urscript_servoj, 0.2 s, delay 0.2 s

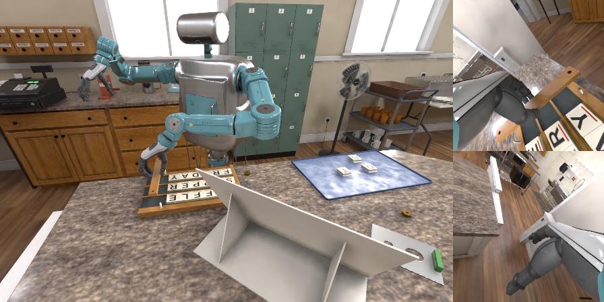R joints 68 73 -29 125 76 -97 42, 421 -343 314, 0 0 -100, 100 0 0, 96, tips 15 -12 123, 21 106 124, 4 106 125. L joints 78 41 -85 107 62 -54 25, 491 91 101, 0 0 -100, -71 71 0, 21, tips 16 -29 124, 21 -65 125, 5 -65 125. Torso joints 369. Base. Camera 865 674 542, -72 -51 -48, -57 82 -1
servoj([1.1786, 1.2654, -0.5120, 2.1841, 1.3200, -1.6913, 0.7396]) # right
rq_move(0) # right
set_thumb([0.015, -0.012, 0.123]) # right
set_index([0.021, 0.106, 0.124]) # right
set_middle([0.004, 0.106, 0.125]) # right
servoj([1.3665, 0.7143, -1.4770, 1.8603, 1.0799, -0.9423, 0.4407]) # left
rq_move(200) # left
set_thumb([0.016, -0.029, 0.124]) # left
set_index([0.021, -0.065, 0.125]) # left
set_middle([0.005, -0.065, 0.125]) # left
set_torso([0.369])
set_base([0.000, 0.000, 0.0000])

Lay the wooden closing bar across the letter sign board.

servoj([1.3341, 0.7435, -1.4857, 1.8882, 1.0445, -0.9208, 0.4507]) # left
rq_move(240) # left
set_thumb([0.018, -0.045, 0.119]) # left
set_index([0.021, -0.054, 0.122]) # left
set_middle([0.004, -0.060, 0.123]) # left
